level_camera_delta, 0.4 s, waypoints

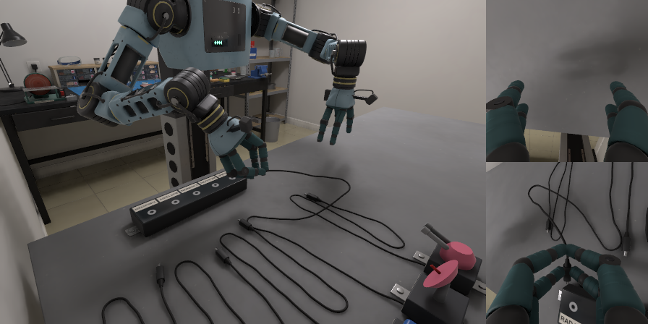R 34 260 498, 63 78 0, -54 45 -71, 0, tips 19 -6 128, 19 4 127, -19 11 129, -19 -10 129. L 280 252 729, 0 100 0, -63 0 -77, 112, tips 19 66 131, 19 -66 131, -19 -66 131, -19 66 131. Base. Camera 349, 0 43 90, 100 -1 0

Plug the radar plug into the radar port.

R450486530470484454500t500525483i500466469m500458464r500542464 L501500501500500500500 B500500500
